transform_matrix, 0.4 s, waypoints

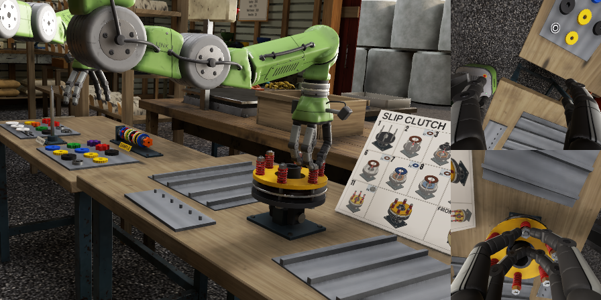R 535 -385 989, 0 0 -100, -99 16 0, 10, tips 19 -13 145, 18 13 145, -18 5 145, -18 -4 145. L 622 416 1036, 1 0 -100, 100 9 1, 126, tips 19 74 147, 18 -74 147, -18 -74 146, -18 74 147. Base. Camera -482 -799 1250, 83 52 -22, 54 -84 6
right matrix: -0.161 -0.987 -0.004 0.535 -0.987 0.161 0.001 -0.385 -0.001 0.004 -1.000 0.989; gripper: 0.010; thumb: 0.019 -0.013 0.145; index: 0.018 0.013 0.145; middle: -0.018 0.005 0.145; ring: -0.018 -0.004 0.145
left matrix: -0.088 0.996 0.006 0.622 0.996 0.088 0.000 0.416 0.000 0.006 -1.000 1.036; gripper: 0.126; thumb: 0.019 0.074 0.147; index: 0.018 -0.074 0.147; middle: -0.018 -0.074 0.146; ring: -0.018 0.074 0.147
base: 0.000 0.000 0.000

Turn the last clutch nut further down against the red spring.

right matrix: -0.864 -0.504 -0.001 0.547 -0.504 0.864 0.000 -0.393 0.001 0.000 -1.000 0.989; gripper: 0.000; thumb: 0.019 0.017 0.127; index: 0.018 -0.030 0.115; middle: -0.018 -0.035 0.113; ring: -0.018 0.036 0.112
left matrix: -0.088 0.996 0.006 0.622 0.996 0.088 0.000 0.416 -0.001 0.006 -1.000 1.036; thumb: 0.018 0.073 0.148; index: 0.018 -0.073 0.147; middle: -0.018 -0.075 0.146; ring: -0.018 0.075 0.146
